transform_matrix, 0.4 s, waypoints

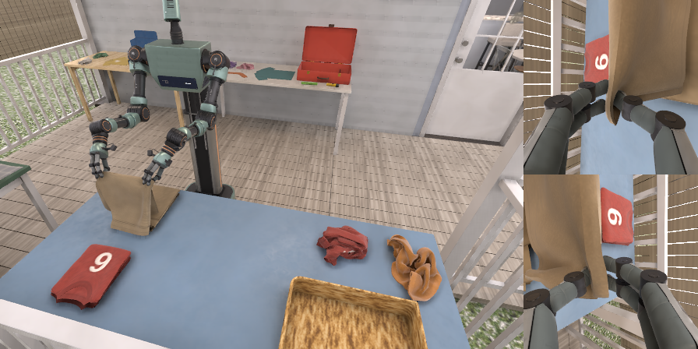R 744 -125 1012, 75 30 -58, 61 -1 79, 2, tips 0 -24 143, 12 -4 145, -12 -5 144. L 735 108 1002, 74 -32 -59, -62 0 -79, 1, tips 0 9 144, 12 -7 148, -12 -10 144. Base. Camera 1581 782 1761, -79 -16 -59, -20 98 1
right matrix: -0.233 0.615 0.754 0.744 0.952 -0.012 0.304 -0.125 0.196 0.789 -0.583 1.012; gripper: 0.002; thumb: 0.000 -0.024 0.143; index: 0.012 -0.004 0.145; middle: -0.012 -0.005 0.144
left matrix: -0.255 -0.619 0.743 0.735 -0.947 0.005 -0.322 0.108 0.195 -0.785 -0.587 1.002; gripper: 0.001; thumb: 0.000 0.009 0.144; index: 0.012 -0.007 0.148; middle: -0.012 -0.010 0.144
base: 0.000 0.000 0.000

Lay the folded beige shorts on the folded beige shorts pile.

right matrix: -0.278 0.595 0.754 0.624 0.937 -0.004 0.348 -0.126 0.210 0.804 -0.557 0.899; gripper: 0.000; thumb: 0.000 0.002 0.132; index: 0.012 -0.024 0.131; middle: -0.012 -0.023 0.131
left matrix: -0.293 -0.594 0.749 0.617 -0.933 0.005 -0.361 0.110 0.210 -0.805 -0.555 0.889; gripper: 0.000; thumb: 0.000 -0.020 0.126; index: 0.012 0.022 0.131; middle: -0.012 0.007 0.135
